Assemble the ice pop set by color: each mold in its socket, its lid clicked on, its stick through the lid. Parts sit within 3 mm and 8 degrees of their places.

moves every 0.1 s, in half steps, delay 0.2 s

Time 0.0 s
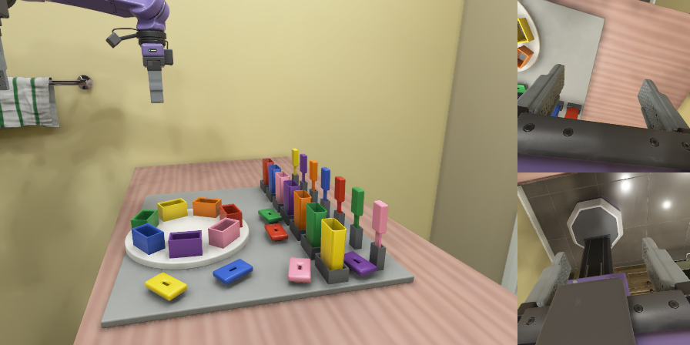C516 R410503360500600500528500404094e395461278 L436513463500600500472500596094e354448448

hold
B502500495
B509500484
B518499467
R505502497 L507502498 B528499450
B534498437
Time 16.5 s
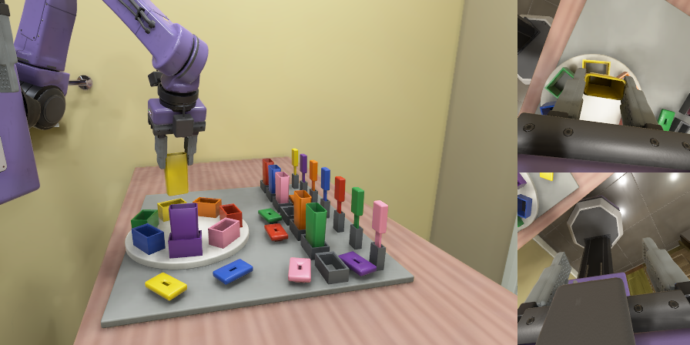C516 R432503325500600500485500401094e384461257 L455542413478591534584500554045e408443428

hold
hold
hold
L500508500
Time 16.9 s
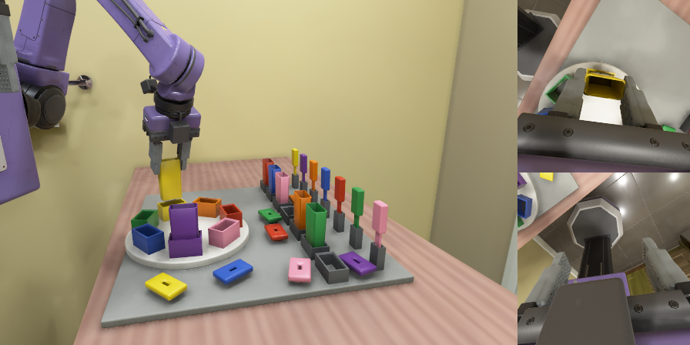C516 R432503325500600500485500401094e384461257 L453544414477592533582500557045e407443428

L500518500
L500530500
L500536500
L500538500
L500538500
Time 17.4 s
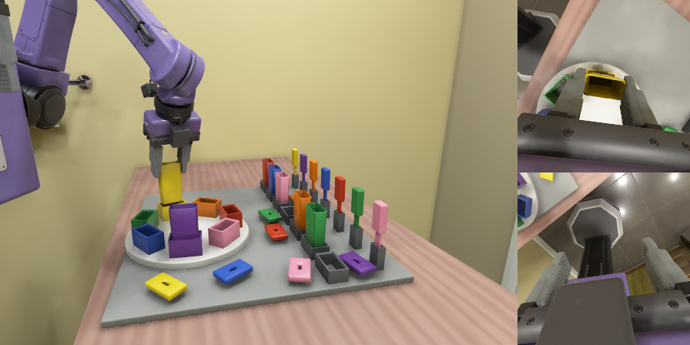C516 R432503325500600500485500401094e384461258 L453547414477591533582500557045e410444427

L500530500
L500522500
L500512500500500500500
hold
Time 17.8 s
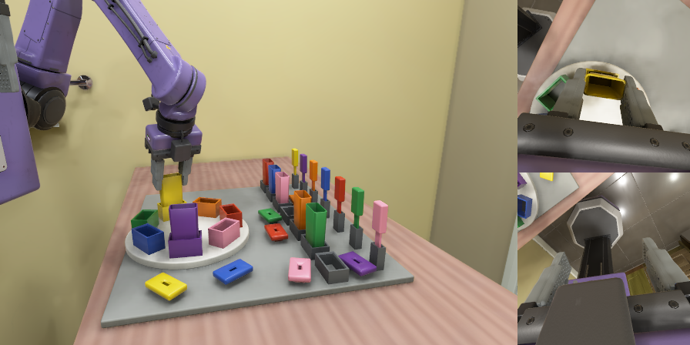C516 R432503325500600500485500401094e384461258 L453553414477591533582500557045e413446426

hold
hold
L500500500499500502510
hold
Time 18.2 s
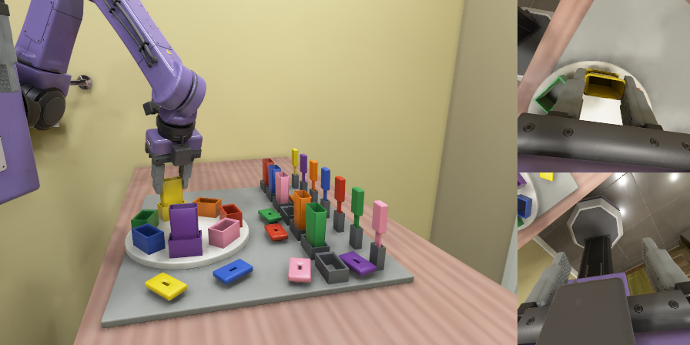C516 R432503325500600500485500401094e384461258 L453554414477591533582500557045e414446426

hold
hold
hold
hold
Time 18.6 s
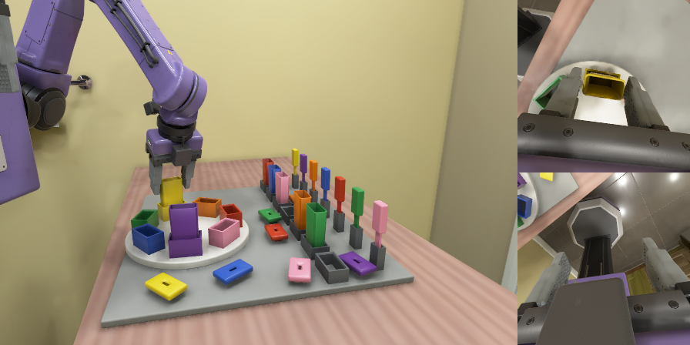C516 R432503325500600500485500401094e384461258 L453554414476591533582500557055e414446426

L500480500
L503462503
L526444509497504497500
L555442519495510496500
L588454528493516496500
L608470536491522495493
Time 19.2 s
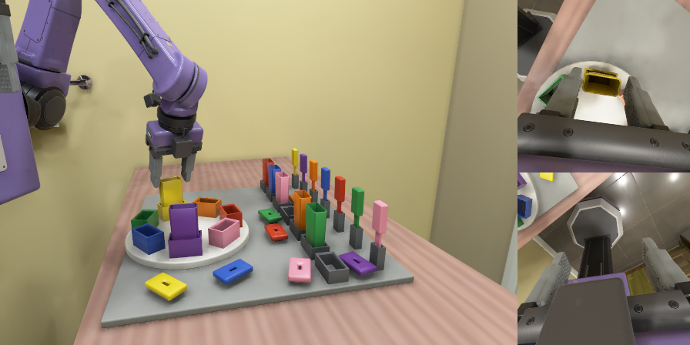C516 R432503325500600500485500401094e384461258 L455548415477592533583500556055e411444429

L620484539491522495500
L624490540489524493500e554536538
L622490539489522493493e556542536
L622492538489524493500e557546534
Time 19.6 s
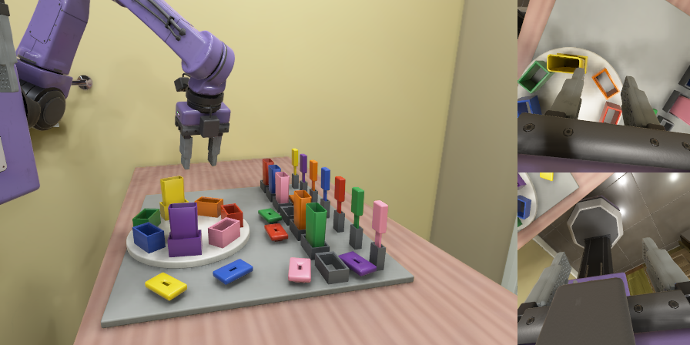C516 R432503325500600500485500401094e384461257 L473543420483594530589501546048e418449434

L622494538489524493494e559550528
L622500538489524495500
L617510536489522495500
L607520533491520495500
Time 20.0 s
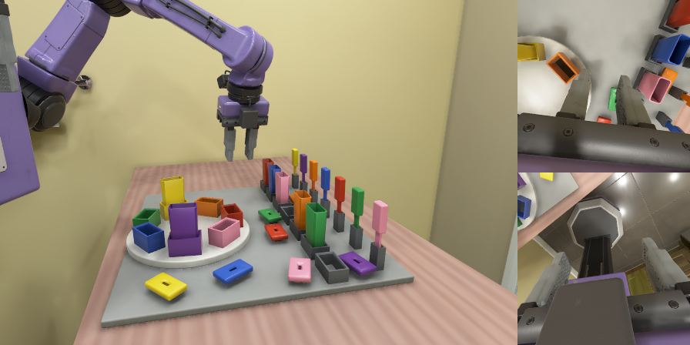C516 R432503325500600500485500401094e384461258 L494541427490596525594501533035e428457439

L581532524493516496500
L554540517495512496500
L525532507
hold
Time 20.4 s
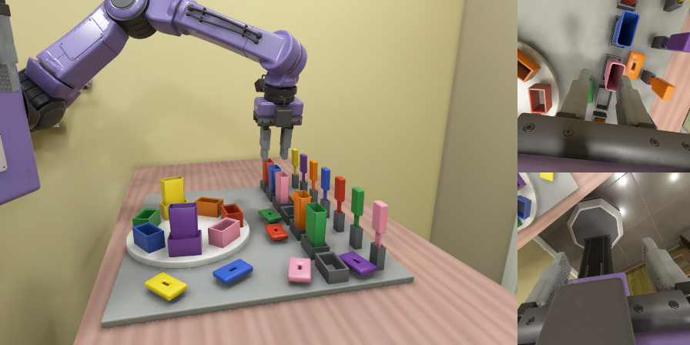C516 R432503325500600500485500401094e384461258 L511545432494598521597501523035e437467441

hold
hold
hold
L501522498
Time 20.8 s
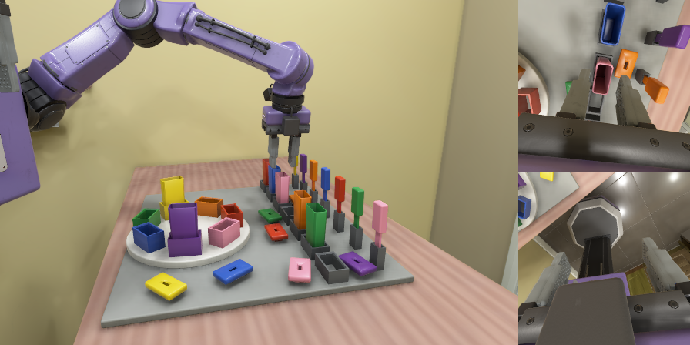C516 R432503325500600500485500401094e384461258 L513548433495598520598501521035e438468441

L501542498
L501556498
L500552500
L500538500
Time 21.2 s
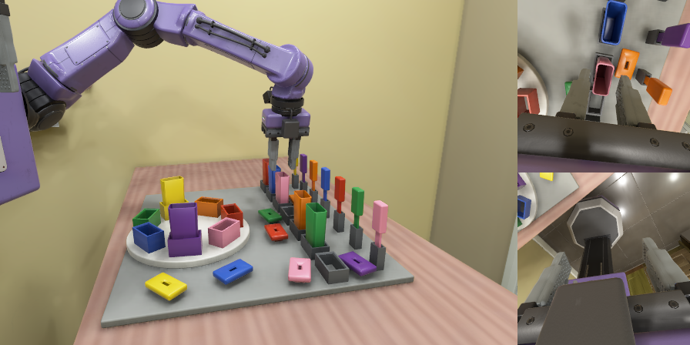C516 R432503325500600500485500401094e384461258 L513552433495598520598500521035e439470441

L500522500
hold
hold
hold
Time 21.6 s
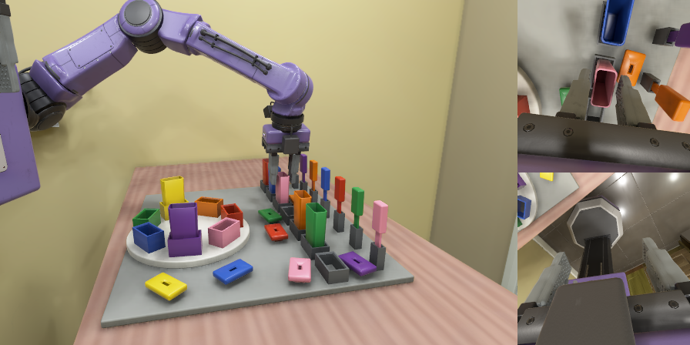C516 R432503325500600500485500401094e384461258 L513558433495598520598500521035e441472440

L498500499501500498493
hold
L500500500500500500493
hold
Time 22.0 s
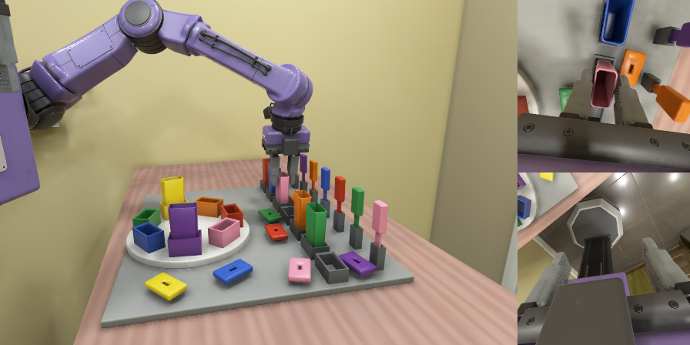C516 R432503325500600500485500401094e384461258 L513558433496598520598500521028e440472440

L500500500500500500493
hold
L498500499500500500493
L500500500500500500504
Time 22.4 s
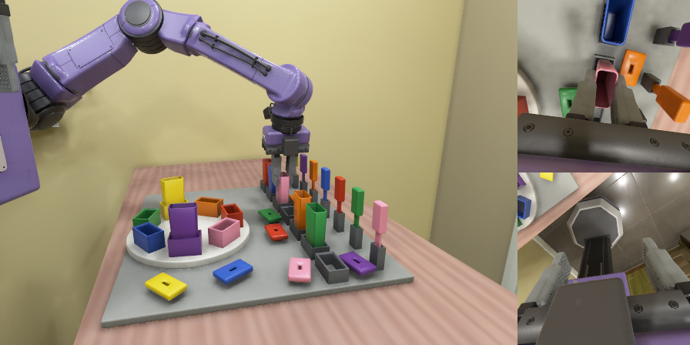C516 R432503325500600500485500401094e384461258 L513558433496598520598500521023e440472440

hold
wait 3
L500480500
L498456499500502500500
L495426495500508500500
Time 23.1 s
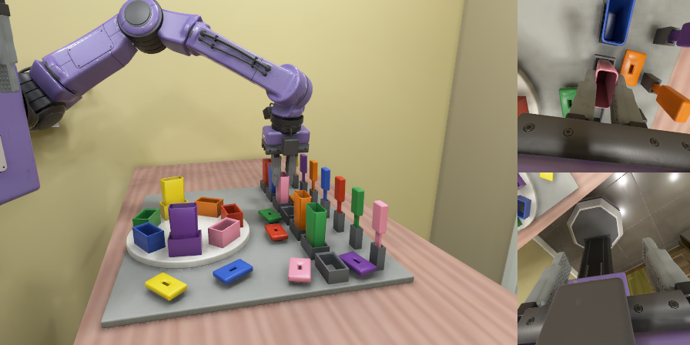C516 R432503325500600500485500401094e384461258 L513558433496598520598500521023e440472440

L490408485500518500500
L475406462500530500500e463454506
L461418438500538500500e460452504
L446444415500542500500
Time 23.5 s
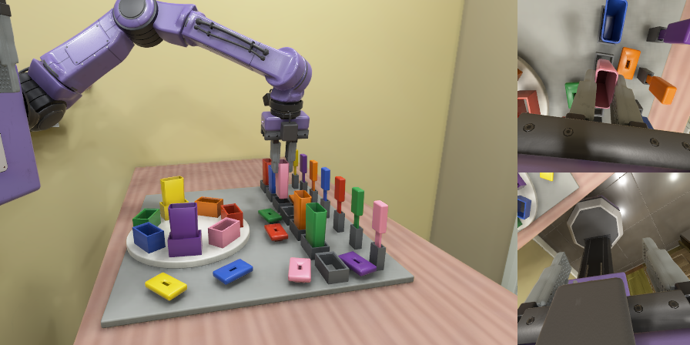C516 R432503325500600500485500401094e384461258 L512546431497598520599500515023e436465441

L441468403500544500500
L437492396499544502500
L435506395499544502500
L435514395499544502500
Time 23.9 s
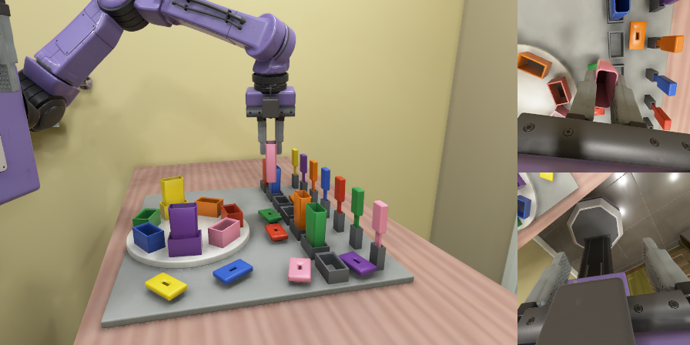C516 R432503325500600500485500401094e384461258 L504537417503598521599499490023e429458440

L435516397500544500500
L436518400500542500500e492488477
L440522407500538500500
L452528425500530500500
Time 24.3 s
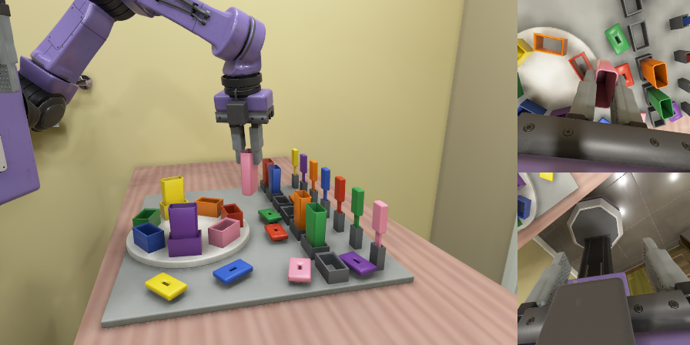C516 R432503325500600500485500401094e384461258 L493539399508598520593500464023e426454435

L467532447500520500500
L483526471498510501500
hold
L499504498
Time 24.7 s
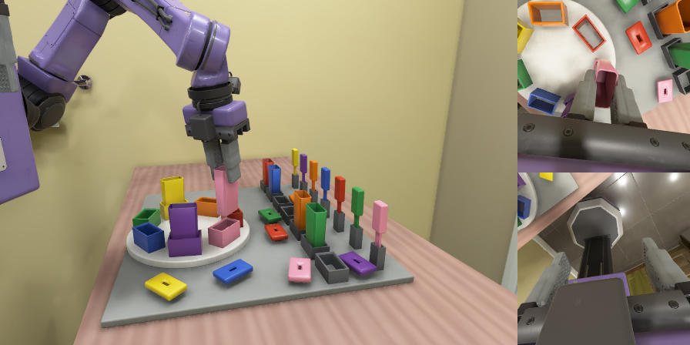C516 R432503325500600500485500401094e384461258 L485544387512598518586500449023e426454431

L499500502500500500500
hold
hold
L500506500
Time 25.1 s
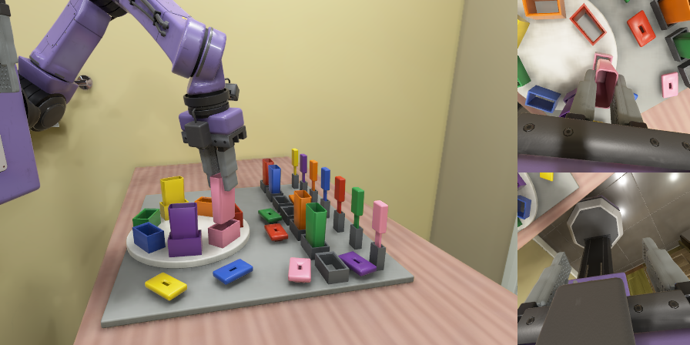C516 R432503325500600500485500401094e384461257 L484545386511598517585499448023e427454432

L500516500
L498528499
L498536499
L500538500
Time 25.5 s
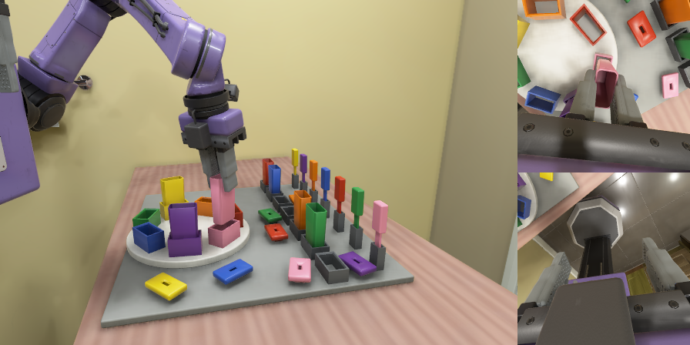C516 R432503325500600500485500401094e384461257 L484546386511598517585500448023e427455431

L500538500
L500530500
L500522500
L500512500
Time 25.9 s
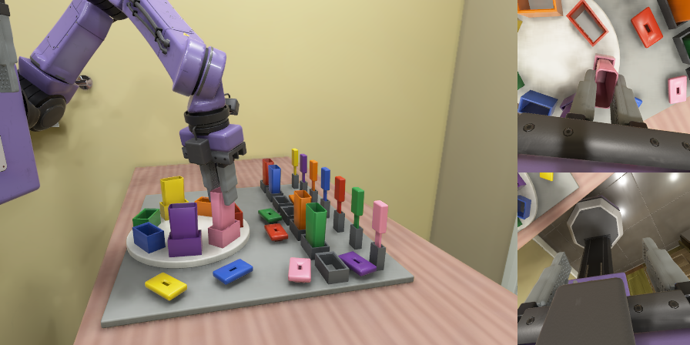C516 R432503325500600500485500401094e384461257 L484553386511598518585500448023e429457430

hold
hold
L499500502500502500510
hold
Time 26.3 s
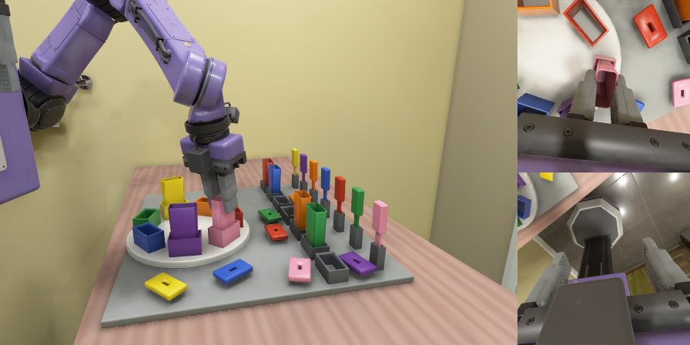C516 R432503325500600500485500401094e384461257 L484555386511598518585500448023e430457429

hold
L500500500
hold
hold
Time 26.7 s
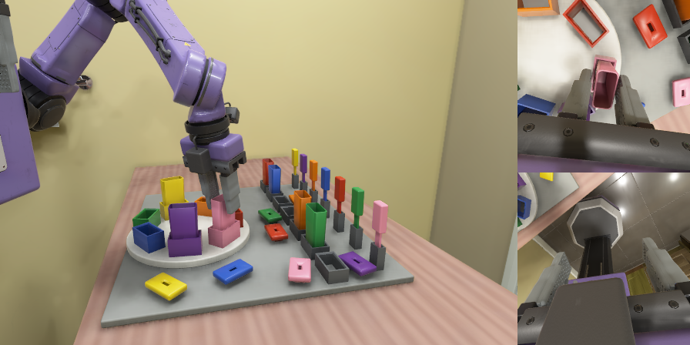C516 R432503325500600500485500401094e384461257 L484555386511598517585500447033e430457430

L500478500
L500452500
L506416502500506500500
L517400505500518500500e479484532
L552414516500540500500e502506544
L589448531500562500524e529534552
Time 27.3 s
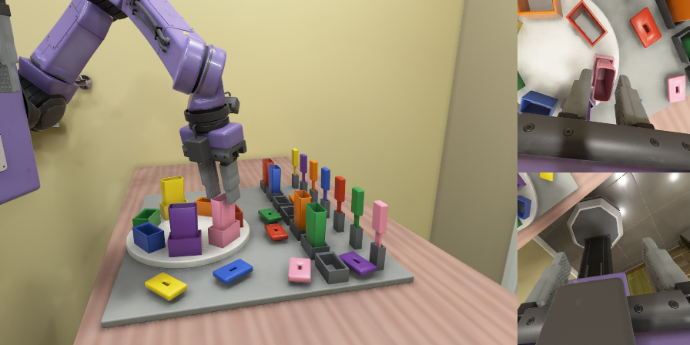C516 R432503325500600500485500401094e384461257 L485546386512598517584500446033e426454432

L618490540500576500500e553560550
L629518543500580500500
L625536542502580501500
L616544540501576498500
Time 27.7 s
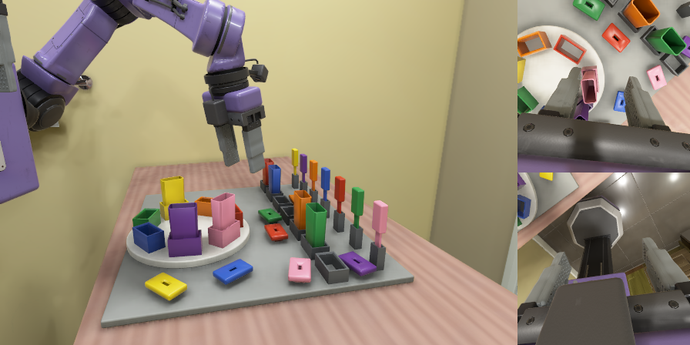C516 R432503325500600500485500401094e384461257 L499537391517598512560499420057e433462441

L591546531501560498500
L565546522501540498500
L536532512501520498500
L515518504
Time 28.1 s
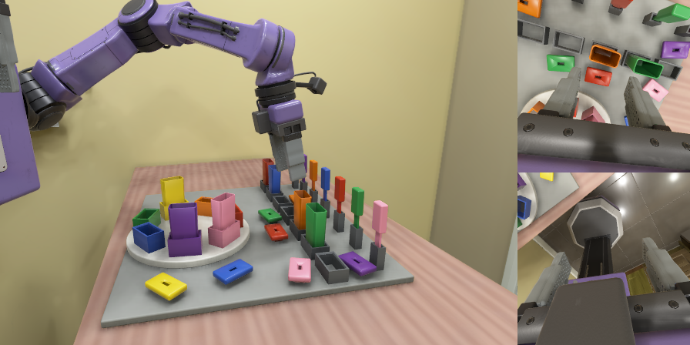C516 R432503325500600500485500401094e384461257 L518544397520598505523500403057e442475443

hold
hold
hold
L501522498
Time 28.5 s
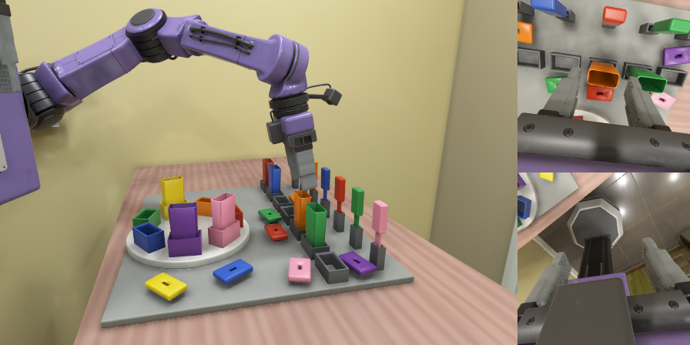C516 R432503325500600500485500401094e384461258 L521547398521598504517500401057e443476444

L501542498500502500500
L501558498
L500552500
L500538500
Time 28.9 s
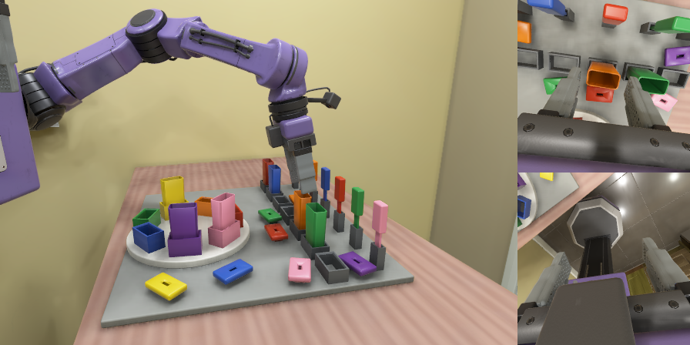C516 R432503325500600500485500401094e384461258 L521552398521598504516500401057e444478443

L500520500
hold
L498502499
hold
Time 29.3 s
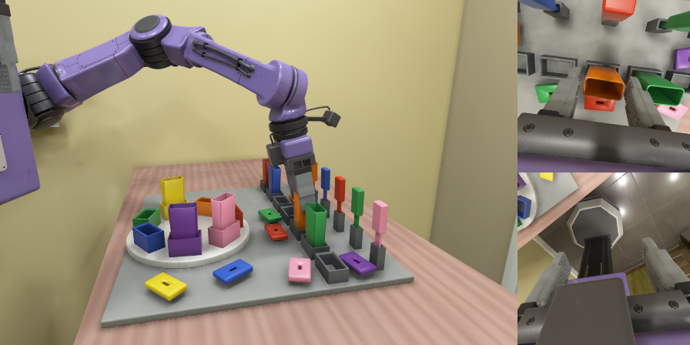C516 R432503325500600500485500401094e384461258 L521558398521598503516500401057e445480443

L500500500500500500493
hold
L500500500500500500493
hold
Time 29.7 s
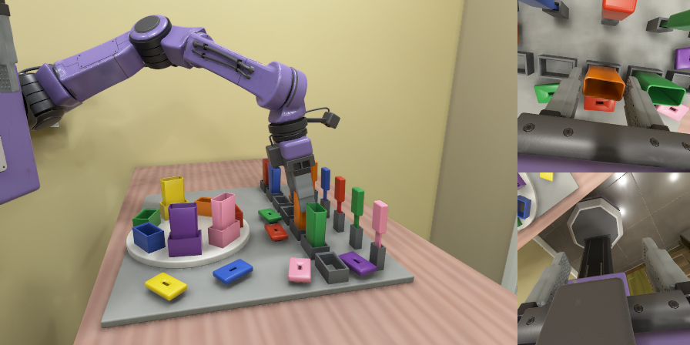C516 R432503325500600500485500401094e384461258 L521558398521598503516500401050e445480443

L500500500500500500493
hold
hold
L500500500500500500504
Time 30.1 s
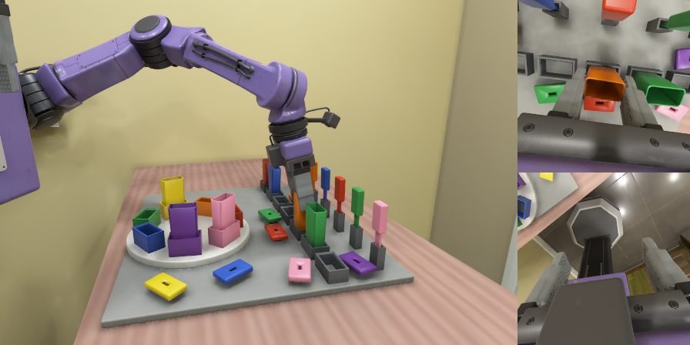C516 R432503325500600500485500401094e384461258 L521558398521598503516500401045e445480443

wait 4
L500478500
L498454501500496500500e492486508
L488418505498482499500
L474400512500464500500
L446402523500446500500
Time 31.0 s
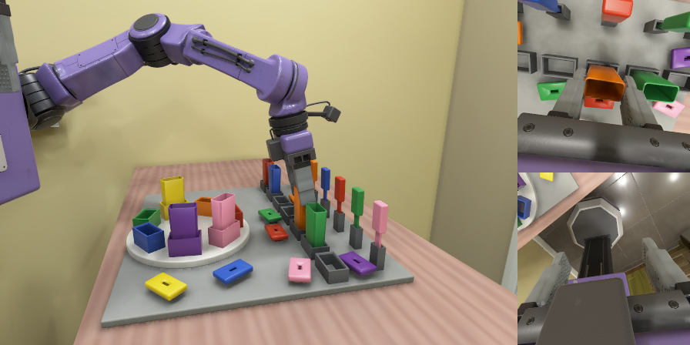C516 R432503325500600500485500401094e384461257 L521552398521598504519500402045e443478444

L416420535500436500500
L390452545499428502500
L376478551499426502500
L371502554501426502500e422442535
